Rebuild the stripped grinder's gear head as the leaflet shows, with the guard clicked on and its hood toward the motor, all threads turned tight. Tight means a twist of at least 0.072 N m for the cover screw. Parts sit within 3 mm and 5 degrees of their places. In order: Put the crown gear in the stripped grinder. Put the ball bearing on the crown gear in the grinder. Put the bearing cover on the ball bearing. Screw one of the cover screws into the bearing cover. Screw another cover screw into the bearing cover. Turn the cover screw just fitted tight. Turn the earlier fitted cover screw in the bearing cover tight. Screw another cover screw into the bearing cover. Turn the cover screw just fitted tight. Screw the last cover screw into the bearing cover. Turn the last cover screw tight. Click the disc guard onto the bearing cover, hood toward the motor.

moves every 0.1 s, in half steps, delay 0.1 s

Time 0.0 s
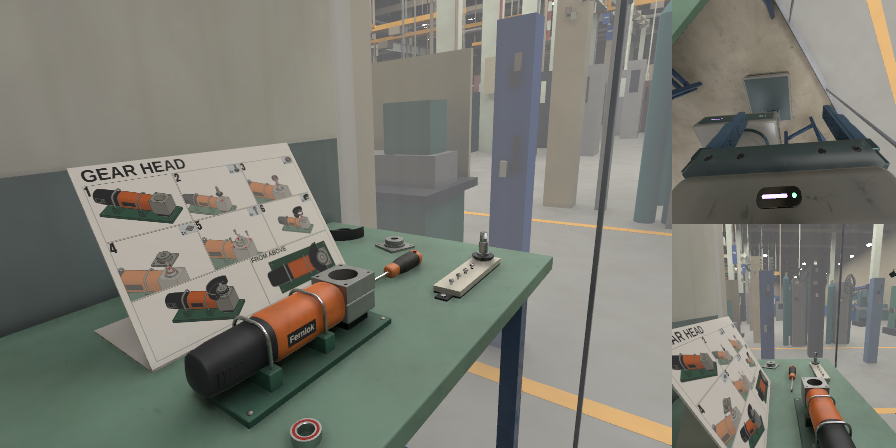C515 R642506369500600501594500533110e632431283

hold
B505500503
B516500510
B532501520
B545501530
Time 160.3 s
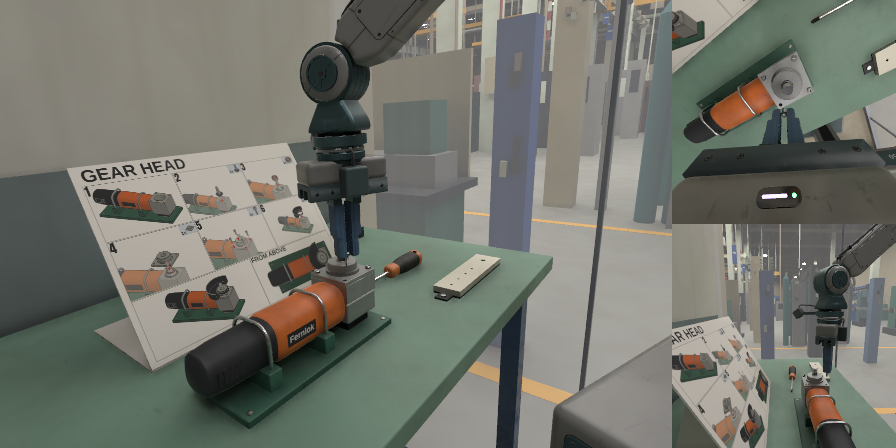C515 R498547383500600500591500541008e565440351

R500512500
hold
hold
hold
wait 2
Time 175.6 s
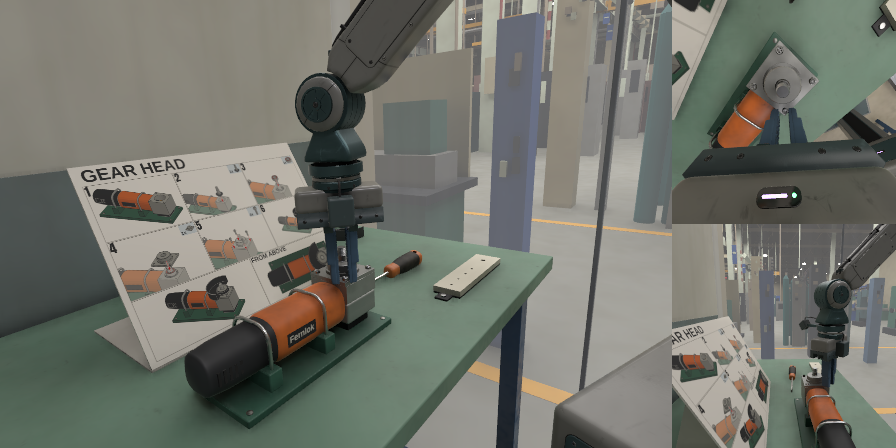C515 R498555381501600501600499509012e559443350

R504502505498448501510
R505502506500424500500
R504502505500436500500
R503498501500470500490
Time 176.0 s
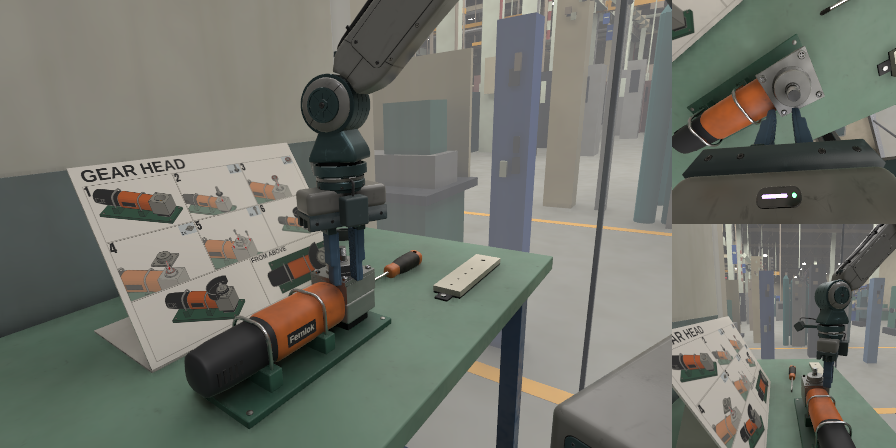C515 R498556382500600501588500548022e561442352

hold
R500500500500500500488
hold
hold
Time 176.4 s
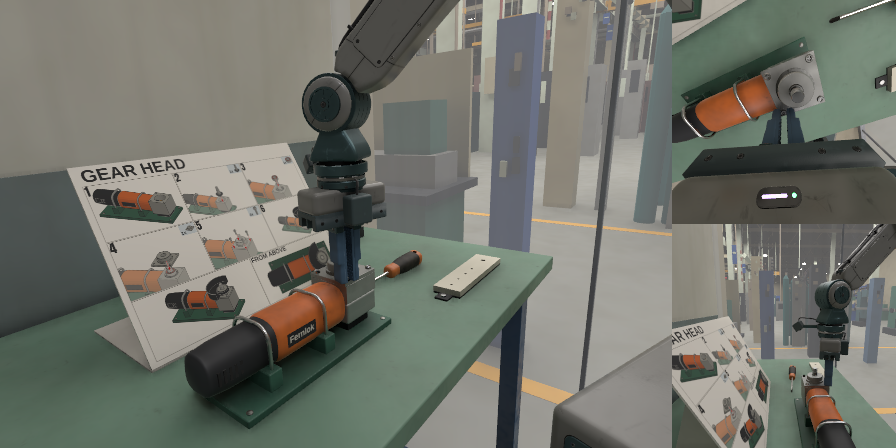C515 R499556382499600501584500554008e562442353

R500500500500520500500
R499500498500548500500
R499500498500564500500
R500500500500568500500
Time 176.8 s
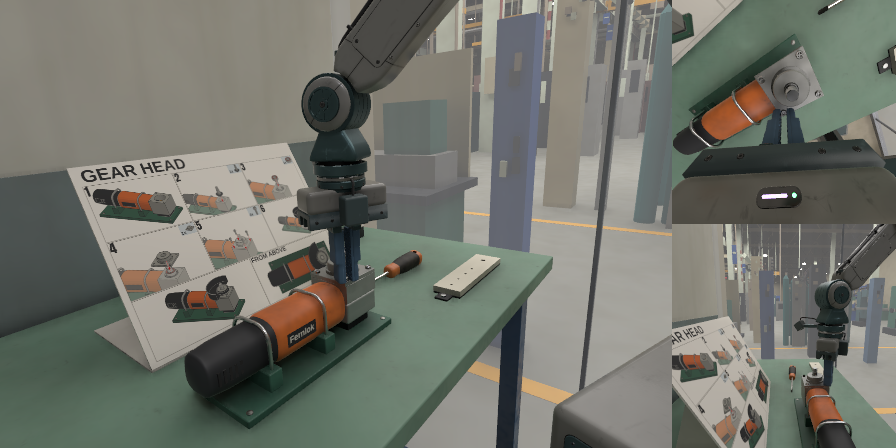C515 R498556382499600501594500534008e561442352

R498500501500570500500
R498500501500568500510
R500500500500548500504
R500500500
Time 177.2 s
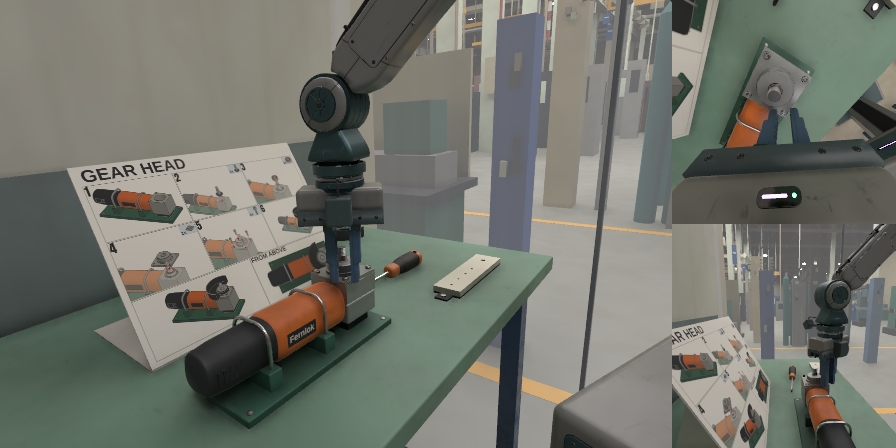C515 R498556382500600500599500486018e559443349

R502500499500472500500
R502500499500424500500
R503500501500396500500
R503500503500388500500
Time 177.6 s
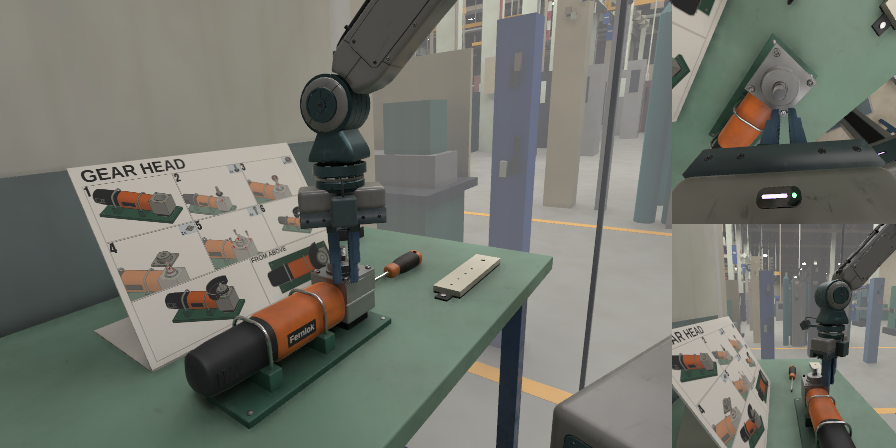C515 R498556382500600501599500516012e560442350

R503500501500418500500
R503500501500464500500
hold
hold
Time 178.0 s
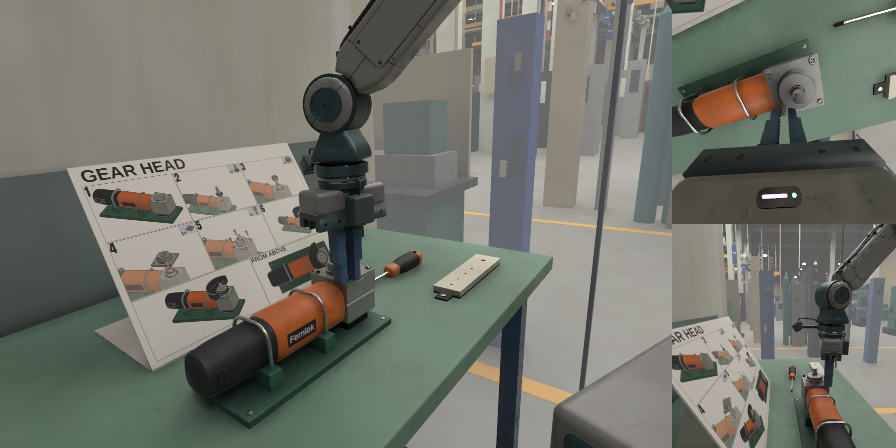C515 R499556382499600501581500559012e562442353

R499498498500504500500
R499498498499508498500
R499500498499510498500
R500502500500510500500
